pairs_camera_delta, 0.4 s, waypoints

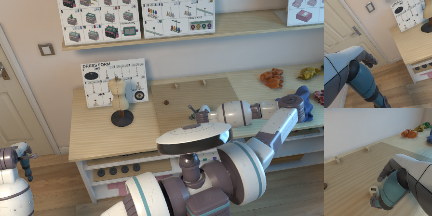R 211 42 1732, -39 25 88, 71 -52 47, 30, tips 21 23 153, 22 92 155, 8 54 92. L -592 249 1190, -1 68 73, 38 68 -63, 119, tips 22 14 152, 30 -130 154, 6 -130 154. Base. Camera 2150, 1 -68 -73

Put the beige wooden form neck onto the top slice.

R: position x=-7 y=+7 z=+30 rotation rx=+0.1 ry=-0.4 rz=-0.3 grip=-11 thumb thumb_x=+0 thumb_y=+7 thumb_z=+0 index index_x=+1 index_y=-10 index_z=+0 middle middle_x=+0 middle_y=+0 middle_z=+0 | L: position x=+0 y=+0 z=+1 | base forward=+0 left=+0 turn_left=+0.0
